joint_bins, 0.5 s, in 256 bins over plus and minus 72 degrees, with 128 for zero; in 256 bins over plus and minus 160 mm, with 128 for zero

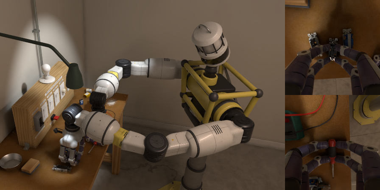R joints 89 15 -87 79 -92 92 97, 761 -46 901, 0 0 -100, -84 54 0, 21, tips 30 -24 210, 29 22 210, -29 19 209, -29 -20 208. L joints 86 8 -74 48 -104 95 -81, 934 113 934, 6 -3 -100, -50 -86 0, 14, tips 30 20 233, 29 -19 233, -29 -20 235, -29 21 234. Torso joints 613. Camera 936 1361 2171, -26 -81 -53, -96 26 8

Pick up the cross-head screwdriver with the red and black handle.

128 128 128 128 128 128 128 8 128 129 127 128 126 126 128 126 127 128 130 127 131 118 126 107 129 133 118 0 129 125 127 128 132 126 128 133 127 128 124 127 128
